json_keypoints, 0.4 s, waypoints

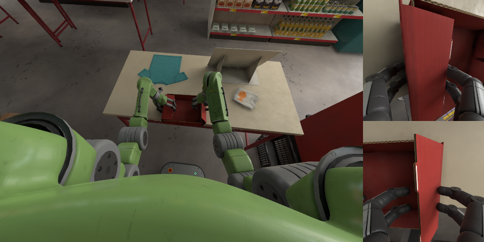R 527 -74 74, 0 7 -100, 4 -100 -7, 48, tips 18 -32 130, 18 33 131, -18 32 131, -18 -32 131. L 515 144 34, 0 -45 -89, 0 -89 45, 73, tips 18 44 147, 18 -44 146, -18 -45 146, -18 44 147. Base. Camera 90 7 768, 42 5 -91, 11 -99 0
{"right": {"points": [526.5, -82.4, 193.6, 525.1, -39.9, 76.3, 528.0, -107.8, 71.5], "thumb": [18.5, -31.5, 130.5], "index": [18.4, 32.6, 130.9], "middle": [-18.4, 32.5, 130.7], "ring": [-18.4, -32.0, 130.9]}, "left": {"points": [514.4, 197.3, 140.8, 514.7, 102.1, 54.3, 514.5, 185.0, 12.8], "thumb": [18.4, 44.2, 146.6], "index": [18.4, -44.5, 146.4], "middle": [-18.4, -44.8, 146.3], "ring": [-18.4, 44.5, 147.0]}, "base": [0.0, 0.0, 0.000]}

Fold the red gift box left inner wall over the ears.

{"right": {"points": [527.9, -83.4, 193.4, 524.8, -18.3, 87.1, 527.5, -83.3, 68.7], "thumb": [18.5, -31.6, 130.5], "index": [18.4, 32.6, 130.6], "middle": [-18.4, 32.1, 130.6], "ring": [-18.4, -31.6, 130.8]}, "left": {"points": [513.0, 196.8, 130.7, 512.9, 101.4, 45.6, 512.8, 179.7, 4.0], "thumb": [18.4, 41.8, 146.6], "index": [18.4, -43.0, 146.7], "middle": [-18.4, -51.2, 147.8], "ring": [-18.4, 44.6, 146.9]}, "base": [0.0, 0.2, 0.001]}
